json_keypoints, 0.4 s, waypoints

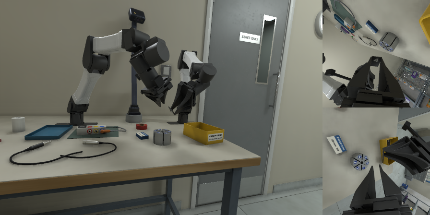R 365 59 1003, -16 61 -78, -20 75 63, 17. L 333 131 968, 25 -82 -51, 76 49 -43, 24. Camera 931 -104 1057, -95 28 -12, 28 96 5
{"right": {"points": [384.6, -13.3, 1096.6, 368.8, 45.6, 991.7, 361.6, 73.3, 1014.7]}, "left": {"points": [303.3, 229.6, 1029.2, 349.9, 141.6, 958.7, 316.6, 119.8, 977.7]}}

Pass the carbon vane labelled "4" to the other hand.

{"right": {"points": [380.1, 20.5, 1069.6, 359.8, 88.5, 971.2, 361.0, 115.2, 996.2]}, "left": {"points": [302.9, 229.5, 1028.5, 348.6, 140.6, 958.9, 317.4, 120.3, 976.5]}}
